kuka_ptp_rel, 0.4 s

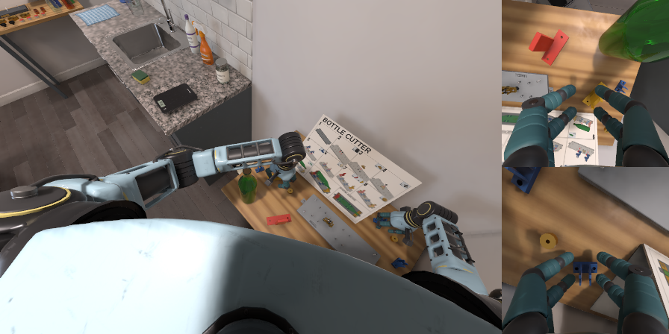R joints -3 39 3 61 43 -68 -104, 337 -532 46, 0 0 -100, 14 99 0, 31, tips 19 -24 131, 19 24 131, -19 23 131, -19 -23 131. L joints 41 7 -71 88 -140 96 130, 382 -40 199, 1 1 -100, 51 86 1, 26, tips 18 21 131, 19 -21 131, -19 -21 131, -19 20 131. Torso joints 945. Base. Camera 114 11 804, 44 10 -89, 22 -98 0

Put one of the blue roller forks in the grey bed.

R: PTP_REL {A1 0.89, A2 -0.52, A3 -0.57, A4 -1.91, A5 -0.18, A6 1.12, A7 -0.69}
R: GRIP(30.5)
L: PTP_REL {A1 -0.02, A2 0.03, A3 -0.01, A4 0.08, A5 -0.02, A6 0.02, A7 0.04}
